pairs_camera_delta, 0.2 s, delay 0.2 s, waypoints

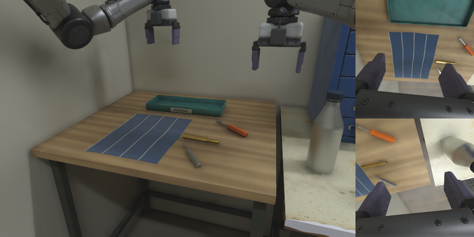R 255 -137 647, 3 92 38, 89 15 -43, 94. L -54 -284 909, 3 92 38, 89 15 -43, 94. Base. Camera 372, -3 -92 -38

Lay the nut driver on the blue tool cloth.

R: position x=-1 y=+0 z=+0 | L: position x=-1 y=+0 z=+0 | base forward=+80 left=+10 turn_left=-1.6
